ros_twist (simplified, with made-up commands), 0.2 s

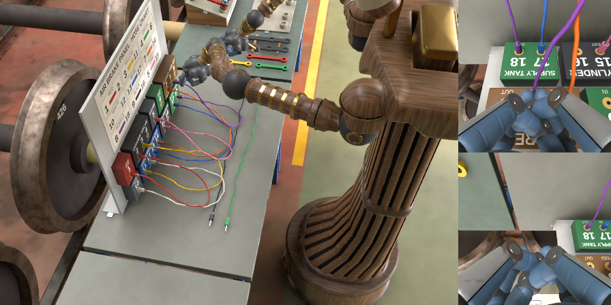R 722 -482 199, 57 0 -82, 58 71 40, 0, tips 0 28 134, -29 2 100, 0 27 179, -27 0 179. L 850 -249 201, 57 0 -82, -58 71 -40, 0, tips 0 -27 134, -30 -1 100, 1 -14 177, -13 0 181. Base. Camera 221 1337 1705, 17 -62 -77, -98 -22 -4

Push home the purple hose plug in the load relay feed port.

right_twist: {linear: {x: 0.000, y: 0.000, z: 0.000}, angular: {x: 0.00, y: 0.00, z: 0.00}}
right_gripper: {position: 0.000}
right_thumb: {thumb_x: 0.000, thumb_y: 0.000, thumb_z: 0.000}
right_index: {index_x: 0.000, index_y: 0.000, index_z: 0.000}
right_middle: {middle_x: 0.000, middle_y: 0.000, middle_z: 0.000}
right_ring: {ring_x: 0.000, ring_y: 0.000, ring_z: 0.000}
left_twist: {linear: {x: 0.036, y: 0.000, z: 0.006}, angular: {x: 0.00, y: 0.00, z: 0.00}}
left_gripper: {position: 0.000}
left_thumb: {thumb_x: 0.000, thumb_y: 0.000, thumb_z: 0.000}
left_index: {index_x: 0.000, index_y: 0.000, index_z: 0.000}
left_middle: {middle_x: 0.000, middle_y: 0.000, middle_z: 0.000}
left_ring: {ring_x: 0.000, ring_y: 0.000, ring_z: 0.000}
cmd_vel: {linear: {x: 0.000, y: 0.000}, angular: {z: 0.00}}
